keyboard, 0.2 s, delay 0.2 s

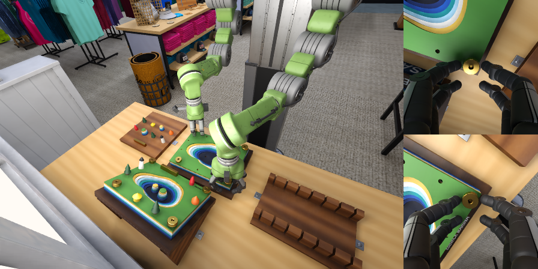R -70 555 578, 0 100 0, -2 0 100, 29, tips 18 -22 146, 18 23 146, -18 22 146, -18 -22 147. L 32 555 303, 0 100 0, 99 0 -17, 29, tips 18 23 147, 18 -22 146, -18 -23 147, -18 22 147. Base. Camera 622, -7 71 70, 100 10 0

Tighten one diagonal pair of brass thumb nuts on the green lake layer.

R> f1 w2 q7 x9 L> d2 w1 q7 x22 thumb 0 -1 -1 index 0 3 -2 middle 0 3 -1 ring 0 -3 -1
